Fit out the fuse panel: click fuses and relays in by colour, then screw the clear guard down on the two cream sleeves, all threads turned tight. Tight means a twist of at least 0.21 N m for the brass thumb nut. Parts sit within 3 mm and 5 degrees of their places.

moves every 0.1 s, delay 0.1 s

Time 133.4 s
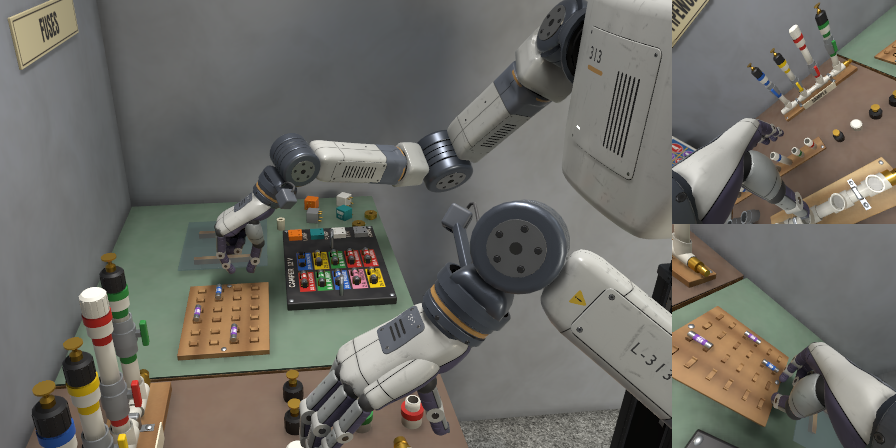C527 R454639486500600500401500489008t515530625i515564625m506544573r490540566l478540558e551606531 L509603355500600500599500512096t515512623i521394624m504394625r487393622l472396602e596589316

R480507487
R492503495l500499501
hold
hold
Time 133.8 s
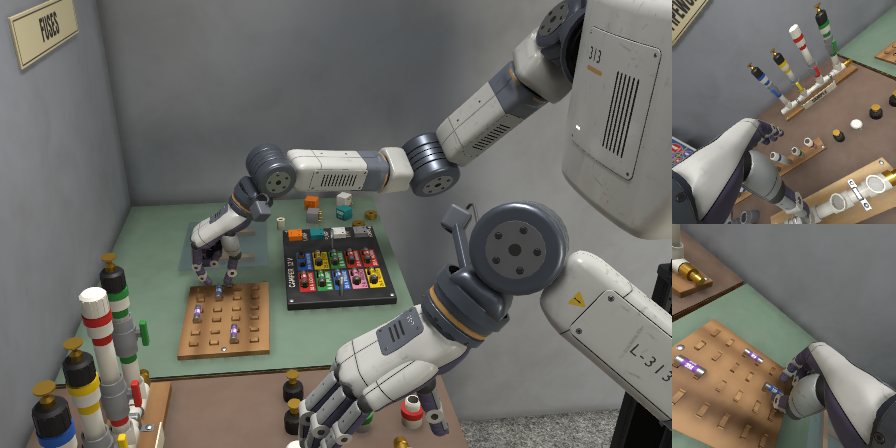C527 R446641481500600500401500489009t515530625i515564625m506544574r490540566l479539559e543604523 L509603355500600500599500512096t515512623i521394624m504394625r487393622l472396602e596589316

hold
R500506501
R500511501
R500514501
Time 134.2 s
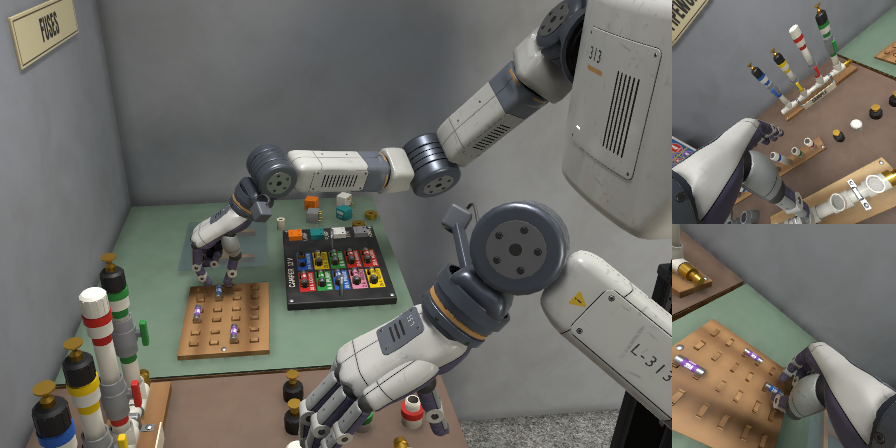C527 R446642481500600500401500489009t515530625i515564625m506544574r490540566l479539560e543604523 L509603355500600500599500512096t515512623i521394624m504394625r487393622l472396602e596589316

R500513501
R500509500
R500506500
hold
